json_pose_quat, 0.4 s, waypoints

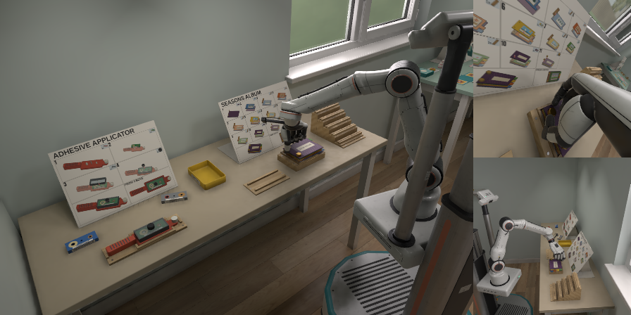R 532 315 56, -1 0 -100, 84 -54 -1, 14, tips 25 42 155, 25 92 156, 8 62 105, -14 57 92, -30 55 84. Base. Camera -726 951 924, 80 -24 -54, -32 -95 -4
{"arm": {"position": [0.532, 0.315, 0.056], "rotation": [0.001, -0.879, -0.477, 0.007], "gripper": 0.014, "thumb": [0.025, 0.042, 0.155], "index": [0.025, 0.092, 0.156], "middle": [0.008, 0.062, 0.105], "ring": [-0.014, 0.057, 0.092], "little": [-0.030, 0.055, 0.084]}, "base": [0.000, 0.000, 0.000]}

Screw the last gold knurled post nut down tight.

{"arm": {"position": [0.532, 0.317, 0.057], "rotation": [0.003, -0.669, -0.743, 0.003], "gripper": 0.006, "thumb": [0.025, 0.046, 0.155], "index": [0.026, 0.086, 0.157], "ring": [-0.014, 0.057, 0.094]}}
